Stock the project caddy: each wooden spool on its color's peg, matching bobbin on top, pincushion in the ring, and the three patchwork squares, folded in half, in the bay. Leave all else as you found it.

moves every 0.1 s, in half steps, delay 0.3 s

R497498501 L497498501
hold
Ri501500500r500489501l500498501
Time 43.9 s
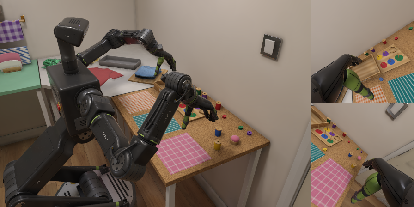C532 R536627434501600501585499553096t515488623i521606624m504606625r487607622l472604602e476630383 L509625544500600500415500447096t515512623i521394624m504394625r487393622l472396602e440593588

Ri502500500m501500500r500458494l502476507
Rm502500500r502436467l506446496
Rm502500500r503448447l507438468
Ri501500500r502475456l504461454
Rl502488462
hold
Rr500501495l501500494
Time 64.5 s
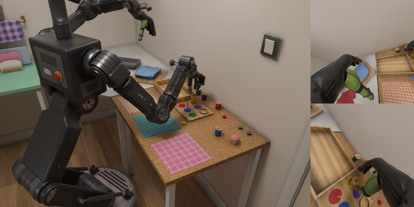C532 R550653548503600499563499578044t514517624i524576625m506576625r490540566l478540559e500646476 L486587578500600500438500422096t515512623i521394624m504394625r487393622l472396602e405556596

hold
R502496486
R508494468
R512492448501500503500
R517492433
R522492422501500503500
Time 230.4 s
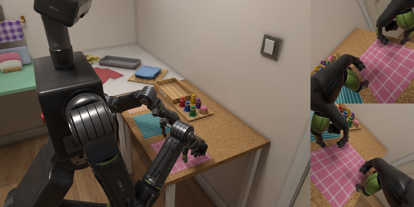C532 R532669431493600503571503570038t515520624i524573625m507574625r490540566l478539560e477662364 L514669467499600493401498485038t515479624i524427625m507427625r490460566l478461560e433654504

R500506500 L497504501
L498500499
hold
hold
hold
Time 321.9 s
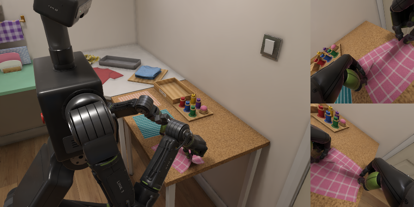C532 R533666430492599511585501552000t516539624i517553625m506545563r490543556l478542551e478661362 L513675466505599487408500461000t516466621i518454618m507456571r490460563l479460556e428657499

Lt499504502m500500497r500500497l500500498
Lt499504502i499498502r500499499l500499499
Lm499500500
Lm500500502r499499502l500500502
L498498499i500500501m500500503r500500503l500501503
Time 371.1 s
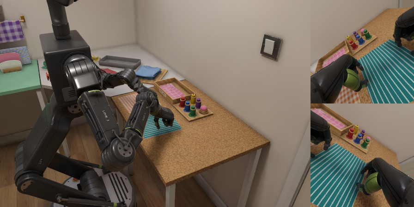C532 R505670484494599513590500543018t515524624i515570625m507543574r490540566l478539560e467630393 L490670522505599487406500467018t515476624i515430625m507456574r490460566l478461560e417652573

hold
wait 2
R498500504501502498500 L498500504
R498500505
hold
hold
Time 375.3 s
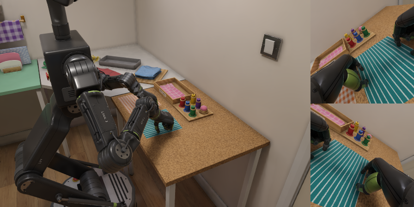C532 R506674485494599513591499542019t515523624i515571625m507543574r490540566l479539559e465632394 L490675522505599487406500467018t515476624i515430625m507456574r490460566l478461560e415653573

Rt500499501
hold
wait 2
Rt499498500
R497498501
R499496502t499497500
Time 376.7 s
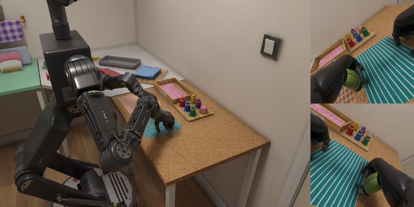C532 R507674485493599512591501542021t515521624i515572625m507543574r490540566l479539559e466632395 L490675522504599487406499467019t516477624i515431625m507456574r490460566l478461560e415653573

Lt499489498i501509498m500500497r500500497l501499498
Lt500483496i502514496
Lt500486497i502513497m500500497r500500497l501499497
Ri501500500 Lt500495499i501504499m500500497r500500497l501500497
Lt498512503i498487503m500500502r500500502l500500502
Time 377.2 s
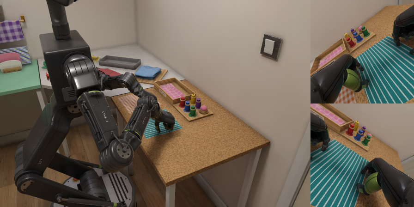C532 R507674485493599512591501542020t515522624i515571625m507543574r490540566l479539559e466632395 L490675522504599487406500467013t516474624i515435624m507456573r490460565l479461559e415653573

Lr500500502l500500502
Lt499513503m500500502l500500502
Lt499509501i499494501m500500502r500500502l500500501
L497502501t500508501i500495501
Li500496501
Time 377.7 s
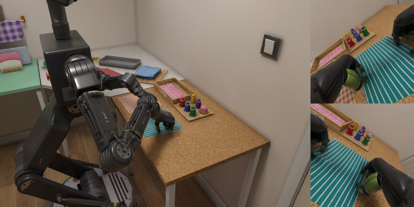C532 R507674485493599512591501542020t515522624i515571625m507543574r490540566l479539559e466632395 L490675522504599487406499467013t515472624i515434624m507456573r490460565l479461558e415653573

R497504501 L497506501t500506501
R497506503 L498508499
R497508503
Ri499500501 Li499497501
hold
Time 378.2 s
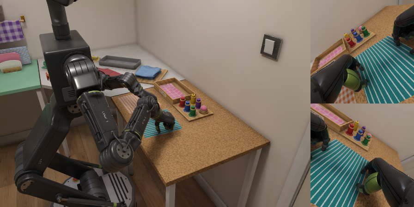C532 R507674485494599512591501542020t515522624i515571625m507543574r490540566l479539559e466632395 L490675522504599487406500467018t515477624i515431625m507456574r490460566l479461559e415653573

hold
R496510500t501501500i500501500 L497510501i499496501
hold
Ri501502500
hold
Lt501504501i500495500
hold
L497508501
L497502501
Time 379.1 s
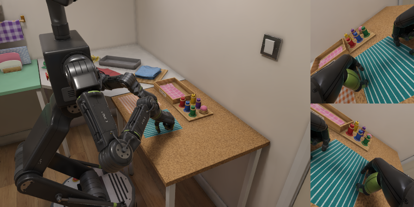C532 R507674485494599513591500542020t515523624i515571625m507543574r490540566l479539559e466632395 L490675522505599487406500467018t515476624i515430625m507456574r490460566l479461559e415653573

Rt501500500 L499496502
L505496504t501504500
L508496506t500500499i499500500
L506500505t500497499i500503500
L502502501t499496500
L500502500i500503500
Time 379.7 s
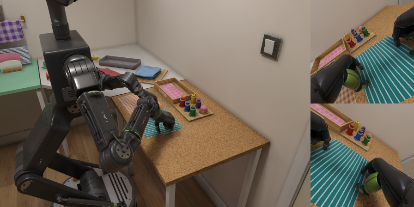C532 R507675485494599513591500542020t515522624i515571625m507543574r490540566l479539559e466632395 L490674523504599487406499467024t516480625i515426626m507456574r490460566l479461559e416653573

Ri499501500
hold
Li500502499
Rt501500500i500501501 L499502502t500501499i500501499
L499508502i501500499
L499510502t500502500
hold
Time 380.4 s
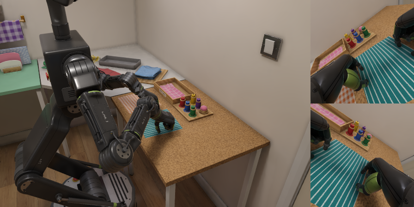C532 R507675485494599513591500542020t515522624i515571625m507543574r490540566l479539559e466632395 L491675523504599487406500467018t515476625i515430625m507456574r490460566l479461559e416653573

Li500498500
L499510502t500496500i500503500m500500499r500500499
Lt501492498i501507499m500500497r500500497l500500498
Rt500499500i500502500 Lt501489498i501510499
L499508502t501491498i501507499m500500497r500500497l501500497
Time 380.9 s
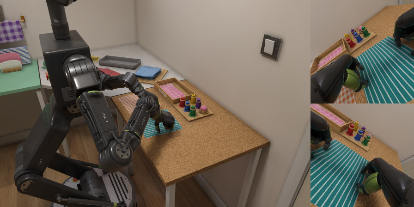C532 R507674485494599513591500542020t515522624i515571626m507543574r490540566l479539559e466632395 L491675523504599487406499467019t515477624i515429625m507456574r490460566l479461559e416653573

Lt501495500i500502500m500500497r500500497
Rt500499501 Lt500499500m500500497r500500497l501499498
Lt500502501i499498501m500500497l500500498
Lr500499499l500499499
Li499498501
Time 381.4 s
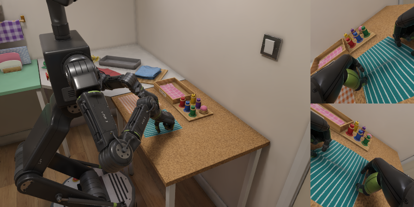C532 R507675485494599513591500542020t515522624i515571625m507543574r490540566l479539559e466632395 L491675523504599487406500467008t516469623i516436624m507456569r490460561l479460556e415653573

Lt499507501i499494501m499500502r500499501l500500501
Rt499499500 Lt499512501i499489501r499499503l500501504
L498504504t499514501i499487501r499500504
Lt500514501i499486501m500500502r500499503l500501504
Rt499498500 L499504502t500512501i499488501m500500502r500500502l500500502
Lt500509501i499489501m500500502
Ri501501501 Lt500508500m500500504r500501501
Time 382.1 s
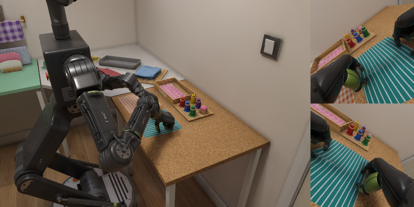C532 R507674485494599513591501542019t515523625i515572625m507543574r490540566l479539559e466632395 L491675523504599487406500467020t515478624i515429625m506456569r490459564l479461558e415653573

Lt500506500i500491500r500501501
L500504504i500491500m500500502
Lt500501500
Lt500497500i500500501
Lt501488499i501510499m500500498r500500498l501500498
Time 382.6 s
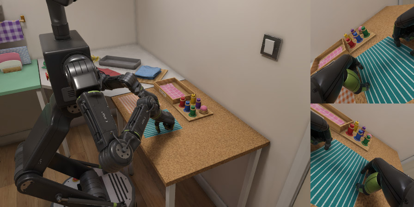C532 R507674485494599513591500542020t515522624i515571626m507543574r490540566l479539559e466632395 L491675522504599487406500467033t515488624i515423625m506457574r490460566l478461560e415653573

Lt501480497i501518497m500500497r500500497
Ri500502500 Lt501479497i502520496m500500497l501500497
Lt501488498i501512498m500500497r500500497
L499500502t500497500i500502500m500500497r500500497l501500497
Rt499499500 Lt499518503i498482503m500500502r500500502l500500502
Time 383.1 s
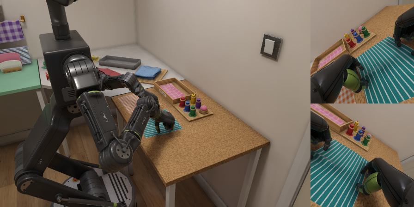C532 R507674485494599513591500542020t515522625i515571626m507543574r490540566l479539559e466632395 L491675523504599487406500467010t516472622i517437623m506456571r490460564l479461558e415653573

Lt498522503i498482503m500501504r500499504
Lt498523502i498483502m500500505l500500504
Lt499517500i499489501r500500502
Lt499511500i499491501
Ri500502501 Lt500504500i499491501
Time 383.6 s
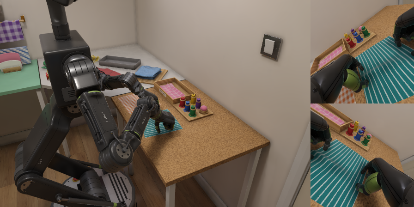C532 R507674485494599513591500542020t515522624i515571625m507543574r490540566l479539559e466632395 L491675523504599487406500467027t515484625i516427625m506457573r490459565l479461559e415653573

Lt500493500
Lt501490500
Rt499499500 Li499494500
hold
Lt500498500
